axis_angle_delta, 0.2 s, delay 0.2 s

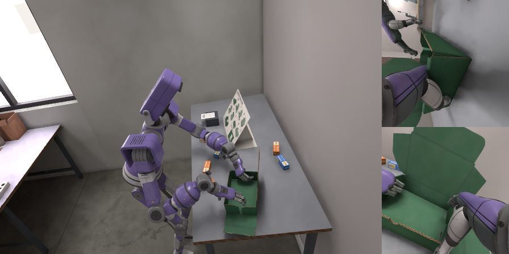R 463 -188 90, 12 14 -98, 99 -10 11, 96, tips 15 -21 118, 21 115 119, 4 116 120, -12 117 116. L 554 32 25, 70 3 -71, 5 100 9, 4, tips 14 -38 123, 21 -56 123, 4 -56 125, -12 -55 121. Base. Camera 591 -1043 1226, -24 78 -58, 97 18 -17

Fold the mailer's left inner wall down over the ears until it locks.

right position: 0.3 0.0 0.0; rotation: -0.10 0.99 0.04 0.1; thumb: 0.0 0.0 0.0; middle: 0.0 0.0 0.0; ring: 0.0 0.0 0.0
left position: -0.1 0.3 -2.3; rotation: 0.24 -0.75 -0.62 1.1; gripper: 0.0; thumb: 0.3 -1.9 -0.7; index: 0.0 0.5 -0.2; middle: 0.1 0.5 -0.2; ring: 0.0 0.1 0.0
base: 0.0 0.0 0.0
